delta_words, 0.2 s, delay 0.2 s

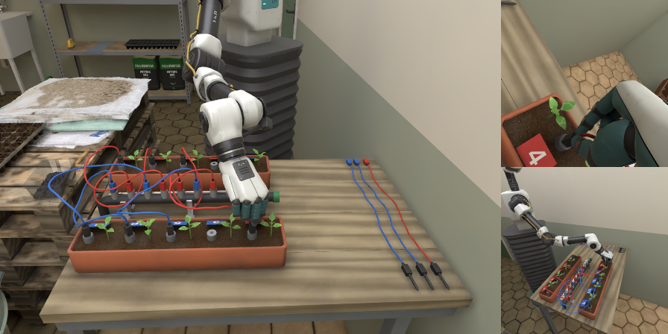R 9 473 541, 0 100 -1, 53 -1 -85, 0, tips 16 40 123, 17 53 124, 6 44 68, -10 40 60, -21 40 54. Base. Camera 586, 1 53 85, 100 -1 0

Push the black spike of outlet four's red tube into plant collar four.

R left 2 down 12 away 3 tipaway 1 open 1t501520491i504480490m500500496r500501497l500501497 B500500500
